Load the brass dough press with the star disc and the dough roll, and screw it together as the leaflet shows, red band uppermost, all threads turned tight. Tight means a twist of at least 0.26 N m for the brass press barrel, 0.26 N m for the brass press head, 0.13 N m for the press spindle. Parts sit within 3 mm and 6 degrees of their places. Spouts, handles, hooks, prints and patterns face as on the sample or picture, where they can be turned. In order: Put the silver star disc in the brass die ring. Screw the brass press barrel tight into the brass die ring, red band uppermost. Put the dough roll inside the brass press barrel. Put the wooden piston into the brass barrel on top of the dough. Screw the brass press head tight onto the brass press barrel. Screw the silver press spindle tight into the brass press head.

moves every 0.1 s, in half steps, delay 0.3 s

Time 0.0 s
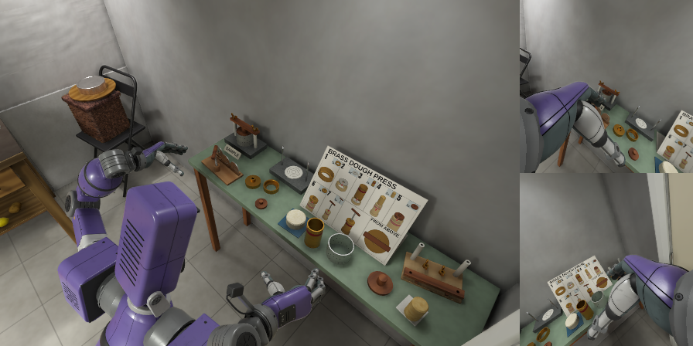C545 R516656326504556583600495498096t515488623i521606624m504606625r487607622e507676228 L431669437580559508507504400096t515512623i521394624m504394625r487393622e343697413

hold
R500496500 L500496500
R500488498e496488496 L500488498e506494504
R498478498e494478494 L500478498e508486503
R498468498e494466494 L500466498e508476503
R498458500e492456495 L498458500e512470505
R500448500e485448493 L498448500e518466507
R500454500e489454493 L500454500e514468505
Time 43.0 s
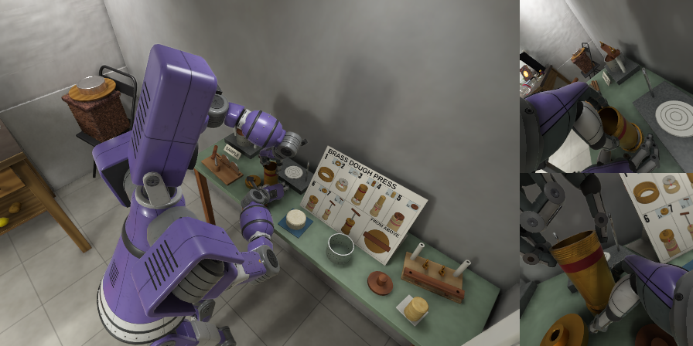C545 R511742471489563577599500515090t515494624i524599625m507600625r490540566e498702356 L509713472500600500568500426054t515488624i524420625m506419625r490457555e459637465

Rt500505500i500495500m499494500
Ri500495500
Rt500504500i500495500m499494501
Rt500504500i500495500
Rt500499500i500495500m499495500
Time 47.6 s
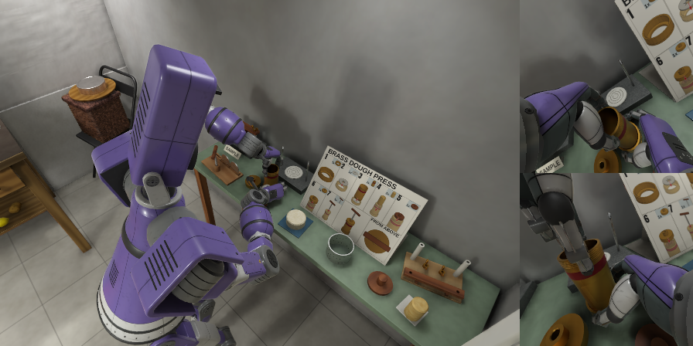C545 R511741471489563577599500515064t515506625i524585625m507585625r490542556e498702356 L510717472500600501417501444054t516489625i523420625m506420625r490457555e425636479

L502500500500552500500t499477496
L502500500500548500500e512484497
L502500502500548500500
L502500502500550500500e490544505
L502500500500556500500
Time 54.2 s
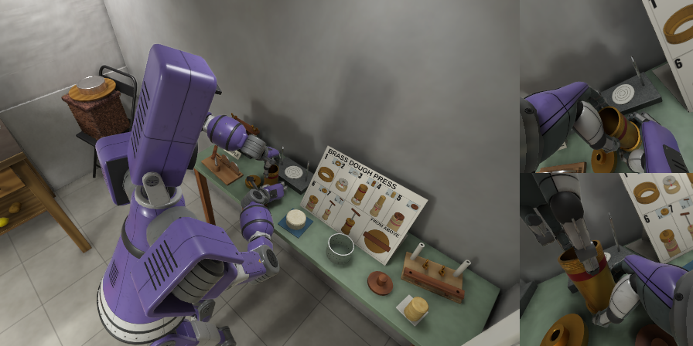C545 R511741471489563577599500515064t515505625i525584625m506584625r490543555e498702356 L510717473500600500446501416057t515492625i523418626m506420626r490460566e427651478

Lt500485499i500506499m500508498r500500497
Rt504539493i497480498 Lt501477498i499510499m500512497
L500500500500520500500t501478497i499511498r500500497
L502500500500552500500t501477497i499512499m500513497r500500497e464486508
L500502500500582500500
L500502498498600502500r500500497
L500502498498598500500i499512498r500499497e462472505
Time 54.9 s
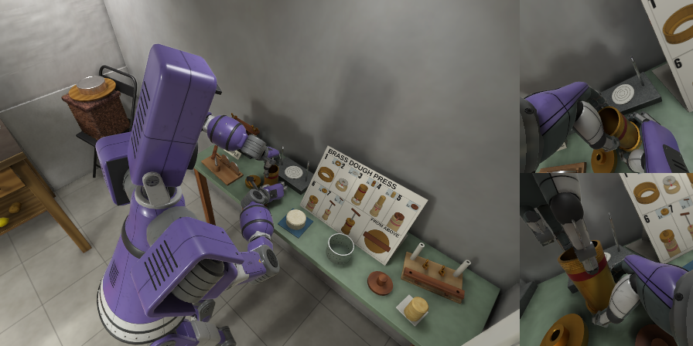C545 R511741471489563577599499515064t515505625i524584626m506584625r490543555e498702356 L510717473500600500439500421054t515489625i524420625m506421626r490460563e424650479

L500502498500584500500
L498502498500570500500r500499497
L498502498500566500500
L500502500500566500500
L500502500500568502500r500499499e520506499
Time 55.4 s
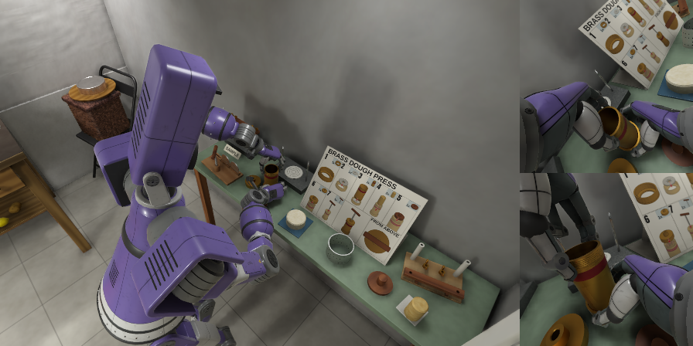C545 R511741471489563577599499515064t515505625i524584626m506584625r490543555e498702356 L510717473500600501401500487053t515489625i524420625m506421625r490459558e416644480

L498502500500568502500
L498502500500578500500
L498502498500590500500
L498502498500604502500e581526482
L498502500500612502500
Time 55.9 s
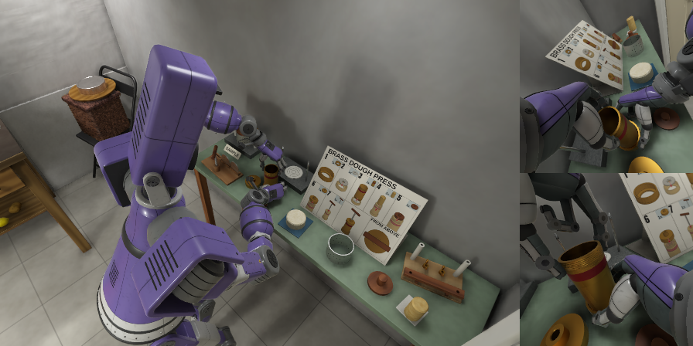C545 R511741471489563577599499515064t515505625i524584626m506584625r490543555e498702356 L510717473500600501410500544053t516489625i524420625m506421625r490458556e421647479

L498502500500618502500
L498502500500614500500e623508448
L498502500502618502500
L498500502502620502500
L498502502502612502500
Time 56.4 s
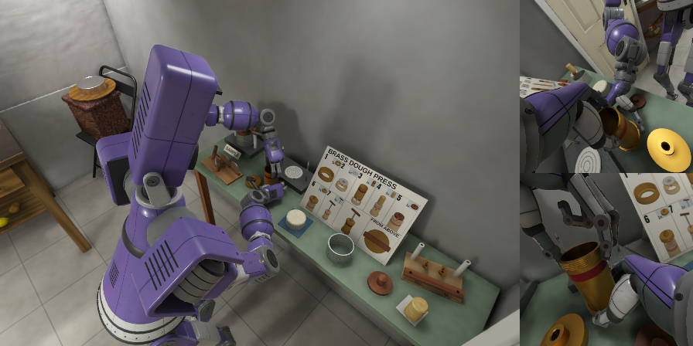C545 R511741471489563577599499515064t515505625i524584626m506584625r490543555e498702356 L510718472501600500482500598053t515489625i524420625m506421625r490458556e446652471

L498500502502598502500
L498500502502576502500
L498500502502542502500
L500500502500514500500
hold
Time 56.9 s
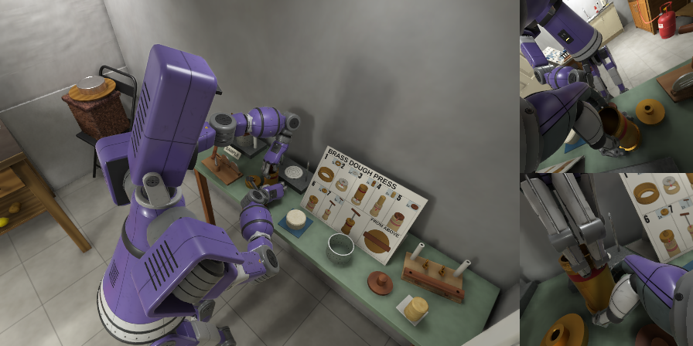C545 R511741471489563577599499515064t515505625i524584626m506584625r490543555e497702356 L510718472500600500570500572053t515489625i524420625m506421626r490458556e468653455

hold
Rt502539493m500481496
Lt501486499i499507500m500508499r500499500
Lt500498500i500501500m500501500r500499500
Lt500501500i500499500m500499500r500501500
Lt500502500i500499500m500499500r500501500
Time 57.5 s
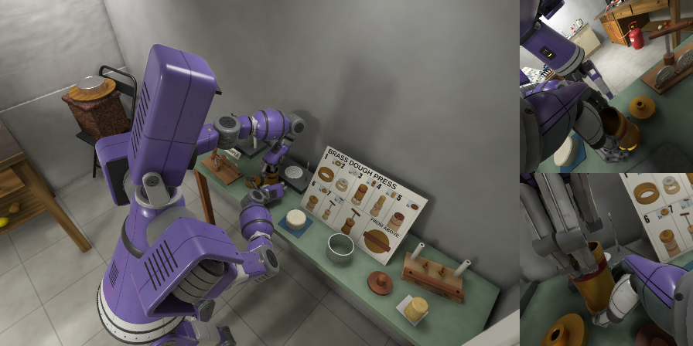C545 R511741471489563577599499515064t515505625i524584626m507584625r490543555e498702356 L510718472500600500577500563056t515490625i524419625m505420626r490457556e469653455

Lt500502500i500498500m500499500
Lt500502500i500498500m500498500
Lt500506500i500493500m500491500r500501503
Lt500505500i500493500m501489499r500501505
Lt500503500m501493499r500501505
Lm501499500r500501506
L500500500500486500500r500501505
L500502500500450500500m500501500r500500504
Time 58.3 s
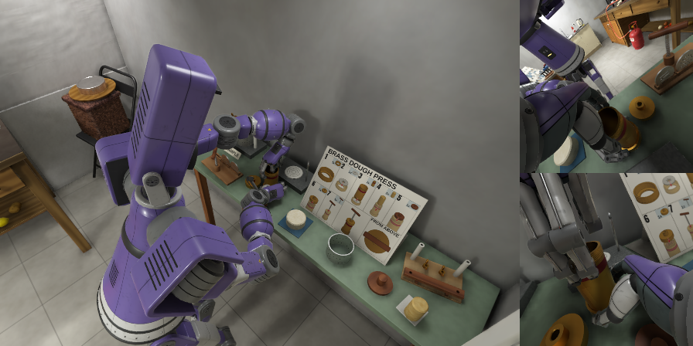C545 R511741471489563577599500515064t515505625i524584626m507584625r490543555e498702356 L510718472500600500577500563072t515497625i524411625m506409625r490459561e469653455

L500502502500416500500e453496545
L500500502500396500500
L500498502500386500500
L500498500498382498500e377494574
L500500500498382498500
